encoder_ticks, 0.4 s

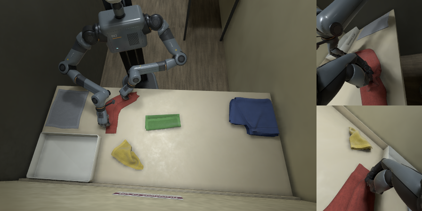R joints 20 58 -41 113 22 -69 69, 576 -267 39, 1 1 -100, 97 -25 1, 0, tips 16 50 118, 24 54 124, 6 55 123, -13 51 121. L joints 41 35 -73 123 35 -59 23, 383 -102 37, 0 0 -100, -34 94 0, 0, tips 17 -48 120, 25 -61 126, 6 -51 123, -13 -49 121. Torso joints 642. Base. Camera 1009 54 1196, -38 5 -92, 22 97 -4
2276,2711,1585,3333,2295,1266,2829,0,16,50,118,24,54,124,6,55,123,-13,51,121,2520,2450,1218,3447,2451,1373,2310,0,17,-48,120,25,-61,126,6,-51,123,-13,-49,121,642,0,0,2048

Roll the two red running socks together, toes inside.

2301,2675,1564,3299,2280,1262,2831,0,22,70,106,22,36,115,6,47,119,-13,52,121,2516,2473,1226,3439,2470,1396,2285,0,22,-73,106,23,-34,114,6,-44,119,-13,-49,121,642,0,0,2048
